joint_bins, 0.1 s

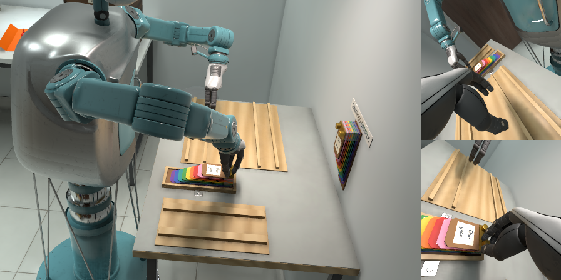R joints 125 41 -137 120 78 -20 22, 448 -122 63, 0 -1 -100, 50 87 0, 6, tips 14 35 125, 25 56 126, 6 56 125. L joints 55 56 -45 126 94 -76 -32, 375 166 99, 0 0 -100, 0 100 0, 65, tips 15 -7 124, 21 -87 125, 4 -87 125. Torso joints 272. Base. Camera 390 -1080 808, 0 83 -56, 100 5 7

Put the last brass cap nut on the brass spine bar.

108 139 157 139 95 90 174 0 128 128 128 128 128 128 128 128 128 130 128 129 129 129 127 130 173 128 128 128 128 128 128 128 128 128 125 128 128 128
